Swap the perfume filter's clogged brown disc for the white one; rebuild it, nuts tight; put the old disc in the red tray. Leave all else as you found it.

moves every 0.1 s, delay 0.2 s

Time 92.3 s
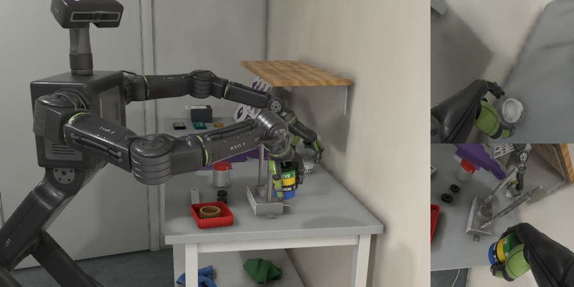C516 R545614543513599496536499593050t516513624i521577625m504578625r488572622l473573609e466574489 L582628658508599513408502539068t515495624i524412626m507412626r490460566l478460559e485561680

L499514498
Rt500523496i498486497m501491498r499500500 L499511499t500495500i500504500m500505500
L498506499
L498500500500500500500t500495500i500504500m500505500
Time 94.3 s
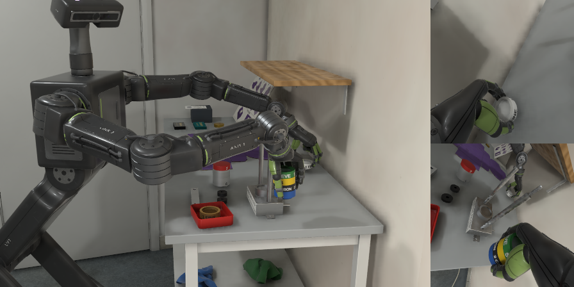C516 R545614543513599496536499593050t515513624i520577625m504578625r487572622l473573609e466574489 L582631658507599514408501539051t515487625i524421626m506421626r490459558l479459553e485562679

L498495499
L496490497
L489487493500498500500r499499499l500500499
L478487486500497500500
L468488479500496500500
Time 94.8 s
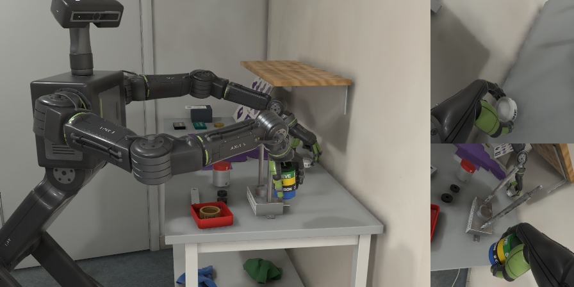C516 R545614543513599496536499593050t515513624i520577625m504578625r487572622l473573609e466574489 L581629657507599514408501538051t515487624i524421626m506421626r490458557l478458552e485561679

L460488475500494500500
L457487472500494501500e487486515
L457486471500494501500e489491512
L457486471500494500500e492491508
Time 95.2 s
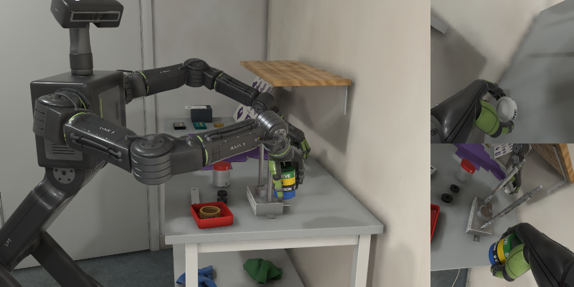C516 R545614543513599496536499593050t515513624i520577625m504578625r487572622l473573609e466574489 L567624648506599515405501532051t515487624i524421626m506421626r490458556l478458551e480552687

L457486471499494500500e494490505
L457486471499494501500
L456487471500493501500
L456487471500493501500
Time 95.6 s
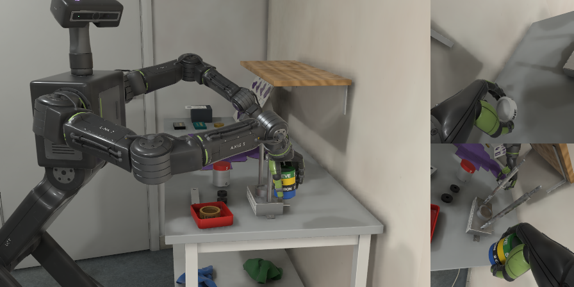C516 R545614543513599496536499593050t515513624i520577625m504578625r487572622l473573609e466574489 L546617634505599515402502522051t515487624i524421626m506421626r490458556l478458551e474546692

L457487471500494501500
L456490471500494501500e509489484
L456493470500494501500e512488479
L457495470500494501500e515491474
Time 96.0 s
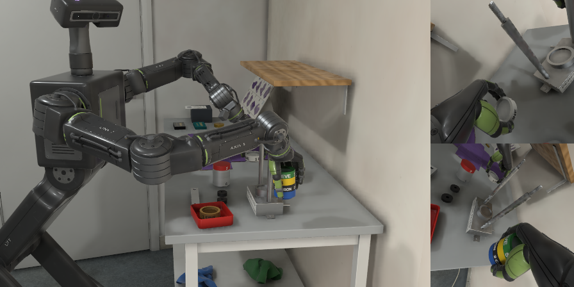C516 R545614543513599496536499593050t515513624i520577625m504578625r487572622l473573609e466574489 L529613623504599515401502514051t515487624i524421626m506421626r490458556l478458551e475544690

L460498472500495501500e516493472
L469500472500495501500e517493467
L482500468500495501500
L493500461500495501500
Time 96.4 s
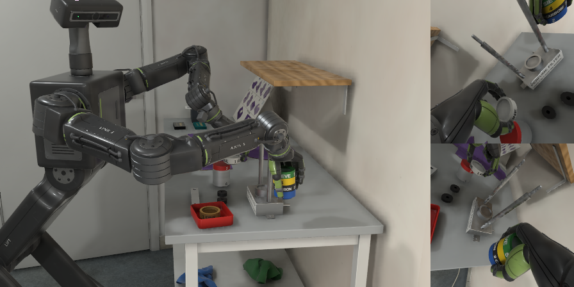C516 R545614543513599496536499593050t515513624i520577625m504578625r487572622l473573609e466574489 L510611609502599515400502504051t515487624i524421626m506421626r490458556l478458551e483539677

L500502454500495501500
L504504450500494500500
L506505451500494500500e512506445
L509505459500495500500e507506454
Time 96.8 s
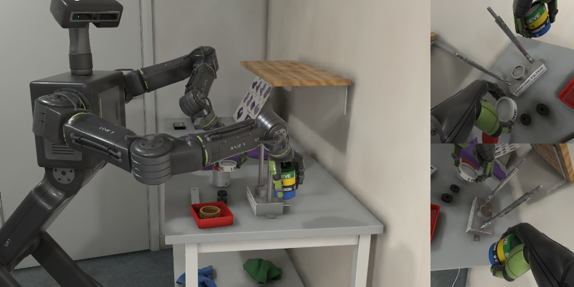C516 R545614543513599496536499593050t515513624i520577625m504578625r487572622l473573609e466574489 L509613593500599515400501497051t515487624i524421626m506421626r490458556l478458551e489539661

L516504470499497500500e504508469
L527503484499498500500e502508484
L539501496e501506495
L543500504
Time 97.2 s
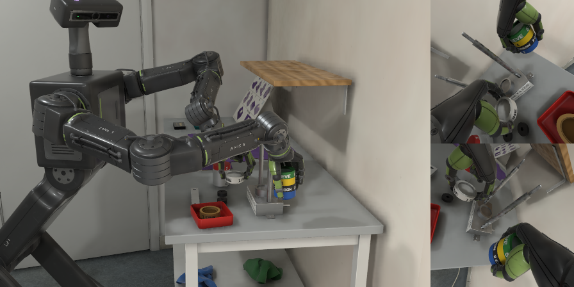C516 R545614543513599496536499593050t515513624i520577625m504578625r487572622l473573609e466574489 L515615576499599515400500490051t515487624i524421626m506421626r490458556l478458551e493542641

L540500506
L530502505
L518505503
L506505502
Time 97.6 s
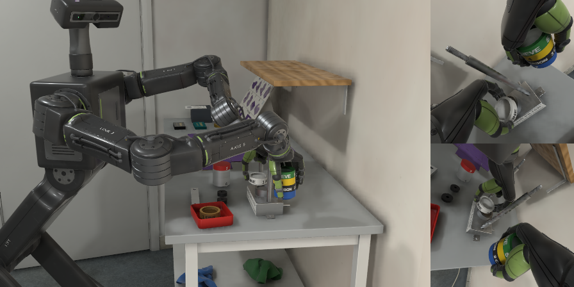C516 R545614543513599496536499593050t515513624i520577625m504578625r487572622l473573609e466574489 L533616577498599515401500489051t515487624i524421626m506421626r490458556l478458551e494545640

L501502501
hold
L499499501
hold
hold
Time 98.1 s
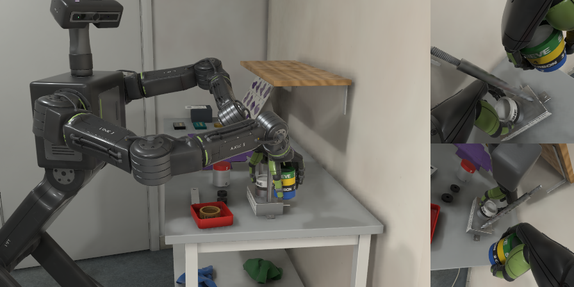C516 R545614543513599496536499593050t515513624i520577625m504578625r487572622l473573609e466574489 L537618577499599515401501490051t515487624i524421626m506421626r490458556l478458551e494547640

hold
L499499502
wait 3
L499500501
Ri501486498m500492498r501499500 L499502501
L499504501
